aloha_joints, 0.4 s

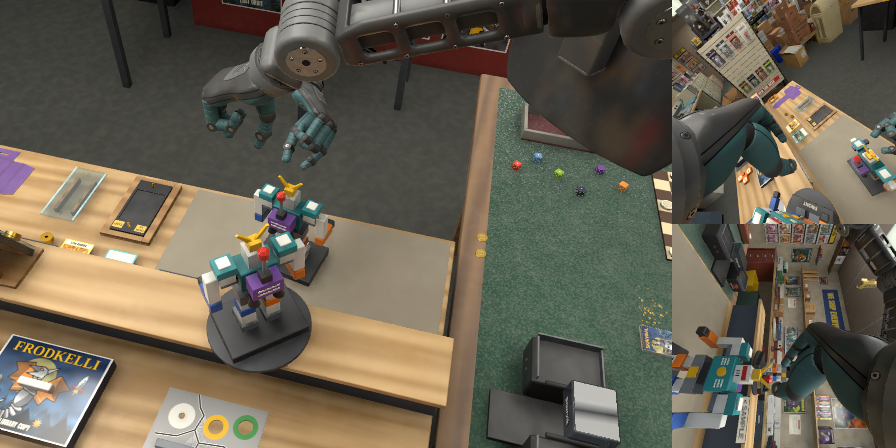R joints 49 97 -86 124 12 30 -9, 415 -273 253, 79 34 -51, -24 94 26, 17, tips 15 24 124, 15 70 126, 6 43 74, -10 40 66. L joints 135 -14 -141 69 -3 33 157, 560 -184 437, -1 -2 -100, -53 85 -1, 19, tips 15 -23 124, 15 -70 125, 6 -44 74, -10 -40 66. Torso joints 497. Base. Camera 837 396 979, -41 -52 -75, -82 56 6
[2.364, -0.250, -2.458, 1.206, -0.052, 0.573, 2.734, 0.20, 0.015, -0.023, 0.124, 0.015, -0.070, 0.125, 0.006, -0.044, 0.074, -0.010, -0.040, 0.066, 0.858, 1.688, -1.504, 2.170, 0.205, 0.524, -0.163, 0.18, 0.015, 0.024, 0.124, 0.015, 0.070, 0.126, 0.006, 0.043, 0.074, -0.010, 0.040, 0.066, 0.497, 0.000, 0.000, 0.000]

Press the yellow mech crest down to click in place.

[2.365, -0.250, -2.458, 1.206, -0.053, 0.573, 2.734, 0.20, 0.014, -0.024, 0.125, 0.015, -0.070, 0.125, 0.006, -0.044, 0.074, -0.010, -0.040, 0.067, 0.633, 1.731, -1.151, 2.275, -0.165, 0.265, 0.716, 0.18, 0.015, 0.024, 0.124, 0.015, 0.070, 0.125, 0.006, 0.043, 0.073, -0.010, 0.040, 0.066, 0.497, 0.000, 0.000, 0.000]
